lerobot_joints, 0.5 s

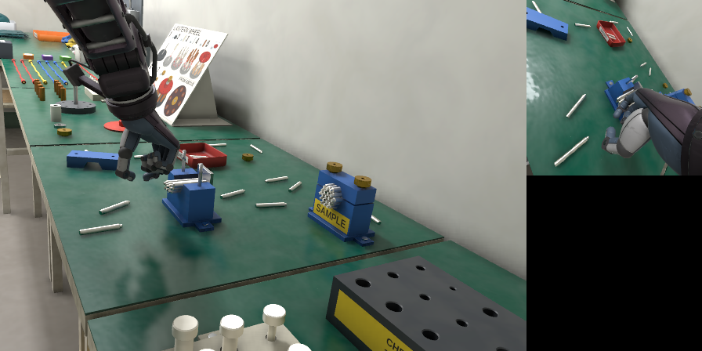R joints 121 32 -127 129 80 -41 49, 386 -31 68, -15 -16 -98, 63 75 -22, 9, tips 14 24 90, 15 55 92, 5 36 62, -8 34 55, -18 32 50. Torso joints 552. Base. Camera 482 -668 312, 13 94 -32, 99 -9 11
{"j1.pos": 121.0, "j2.pos": 32.4, "j3.pos": -126.8, "j4.pos": 128.7, "j5.pos": 80.0, "j6.pos": -41.1, "j7.pos": 48.7, "grip.pos": 11, "thumb_x.pos": 14.5, "thumb_y.pos": 24.2, "thumb_z.pos": 90.5, "index_x.pos": 14.7, "index_y.pos": 55.3, "index_z.pos": 91.8, "middle_x.pos": 5.4, "middle_y.pos": 36.3, "middle_z.pos": 61.8, "ring_x.pos": -8.4, "ring_y.pos": 34.0, "ring_z.pos": 55.0, "little_x.pos": -18.0, "little_y.pos": 32.3, "little_z.pos": 49.6, "t1.pos": 552.4, "forward.pos": 0.0, "left.pos": 0.0, "turn_left.pos": 0.0}

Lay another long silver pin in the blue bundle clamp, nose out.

{"j1.pos": 108.6, "j2.pos": 43.0, "j3.pos": -116.6, "j4.pos": 122.8, "j5.pos": 110.4, "j6.pos": -41.4, "j7.pos": -28.0, "grip.pos": 12, "thumb_x.pos": 14.4, "thumb_y.pos": 24.1, "thumb_z.pos": 90.5, "index_x.pos": 14.8, "index_y.pos": 55.3, "index_z.pos": 91.8, "middle_x.pos": 5.4, "middle_y.pos": 36.3, "middle_z.pos": 61.9, "ring_x.pos": -8.5, "ring_y.pos": 34.0, "ring_z.pos": 55.1, "little_x.pos": -18.0, "little_y.pos": 32.5, "little_z.pos": 49.2, "t1.pos": 552.6, "forward.pos": 0.0, "left.pos": -0.1, "turn_left.pos": 0.0}
